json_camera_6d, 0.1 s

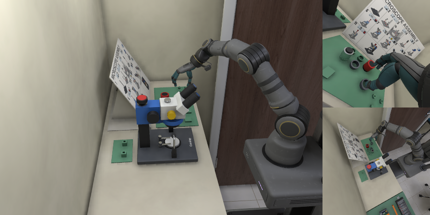R 99 -112 1345, -8 83 55, -100 -8 -3, 48, tips 12 9 105, 20 69 105, 6 69 105. Base. Camera 1597, -2 -82 -57
{"arm": {"position": [0.099, -0.112, 1.345], "rotation": [-0.014, 0.547, -0.837, -0.996, -0.077, -0.033], "gripper": 0.048, "thumb": [0.012, 0.009, 0.105], "index": [0.020, 0.069, 0.105], "middle": [0.006, 0.069, 0.105]}, "base": [0.000, 0.000, 0.000]}

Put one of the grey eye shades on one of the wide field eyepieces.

{"arm": {"position": [0.089, -0.087, 1.397], "rotation": [-0.180, 0.556, -0.812, -0.984, -0.093, 0.155], "gripper": 0.048, "thumb": [0.012, 0.009, 0.105], "index": [0.020, 0.069, 0.105], "middle": [0.006, 0.070, 0.105]}, "base": [0.000, 0.000, 0.000]}
